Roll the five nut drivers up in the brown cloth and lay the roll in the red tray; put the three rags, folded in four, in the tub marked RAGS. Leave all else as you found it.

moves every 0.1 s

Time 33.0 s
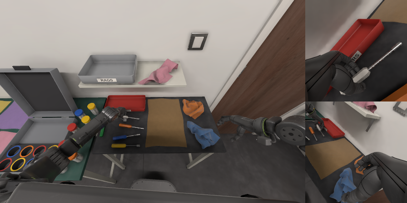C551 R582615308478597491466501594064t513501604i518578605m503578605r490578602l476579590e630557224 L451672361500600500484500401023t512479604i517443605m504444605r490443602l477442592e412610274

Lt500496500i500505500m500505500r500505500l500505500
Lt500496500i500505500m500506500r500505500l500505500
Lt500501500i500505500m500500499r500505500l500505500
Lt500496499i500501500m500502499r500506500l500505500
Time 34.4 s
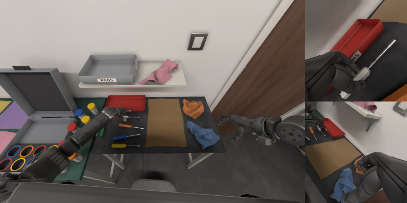C551 R582615308478597491466501594064t513501604i518578605m503578605r490578602l476579590e630557224 L451672361500600500484500401015t514476605i518447605m504448606r490450603l477452592e412610274

L502480498
L504476497
L508478496
L518483495
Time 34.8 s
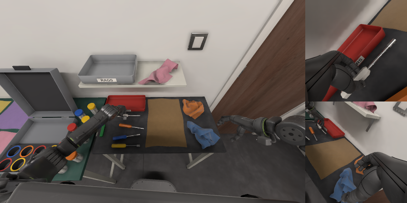C551 R582615308478597491466501594064t513501604i518578605m503578605r490578602l476579590e630557224 L453665360500600500484500401015t514476605i518447605m504448606r490450603l477452592e410609274

L530486494e510504505
L543488491e519508507
L552489490e527511508
L558491489e533514508
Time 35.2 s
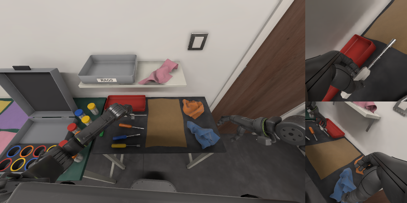C551 R582615308478597491466501594064t513501604i518578605m503578605r490578602l476579590e630557224 L466660358500600500484500401015t514476605i518447605m504448606r490450603l477452592e416611275

L559494488t498482494r500504498e537514508
L558497488e538512507
L557500488e540510506
L557504488e542509505
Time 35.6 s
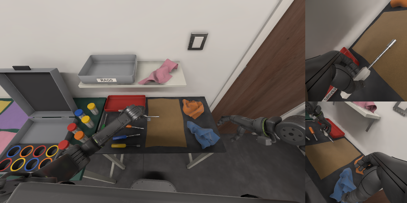C551 R582615308478597491466501594064t513501604i518578605m503578605r490578602l476579590e630557224 L487659354500600500485500401015t514476605i518447605m504448605r489450603l477452592e429616278

L558506487e545508504
L555508487e544506503
L550510489e540504502
L537511491e531502501
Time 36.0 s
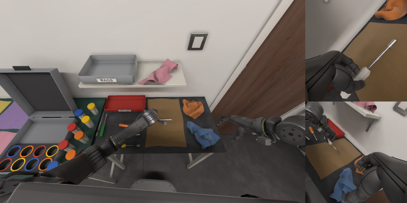C551 R582615308478597491466501594064t513501604i518578605m503578605r490578602l476579590e630557224 L507662350500600500485500401015t514476605i518447605m504449605r489450603l477452592e444618279

L524511494e522501500
L512512496t497482494e513500500
L506513498
L503514499
